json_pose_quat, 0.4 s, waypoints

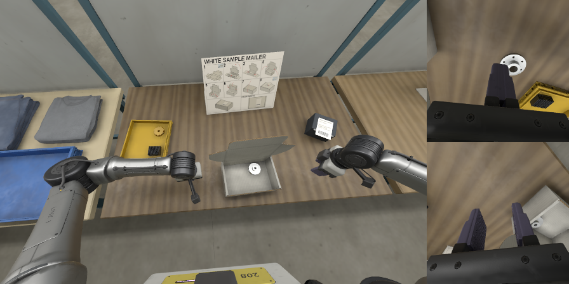R 327 -432 182, 0 -1 -100, -75 66 0, 40. L 339 80 127, 0 0 -100, -9 100 0, 0. Base. Head -4 66. Camera 219 -4 734, 41 -3 -91, -7 -100 0
{"right": {"position": [0.327, -0.432, 0.182], "rotation": [0.003, 0.411, -0.912, 0.002], "gripper": 0.040}, "left": {"position": [0.339, 0.080, 0.127], "rotation": [0.001, -0.043, 0.999, 0.000], "gripper": 0.000}, "base": [0.000, 0.000, 0.000], "head": [-0.071, 1.152]}

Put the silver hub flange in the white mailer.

{"right": {"position": [0.328, -0.432, 0.182]}, "left": {"position": [0.357, 0.113, 0.092], "rotation": [0.001, -0.030, 1.000, 0.000], "gripper": 0.040}}
